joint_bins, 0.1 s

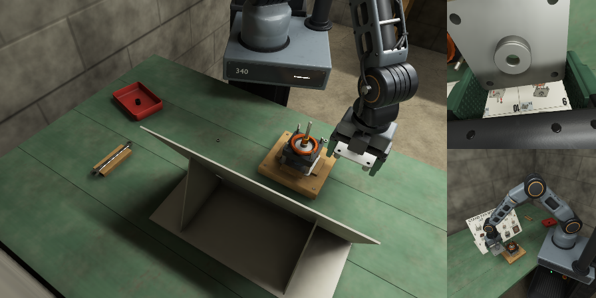R joints -29 38 100 0 41 54, 479 227 944, 2 0 -100, 42 91 1, 83. Torso joints 569. Base. Camera 967 16 1465, -66 -10 -74, -16 99 1

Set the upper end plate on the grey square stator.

135 113 142 129 129 119 191 128 128 128 128
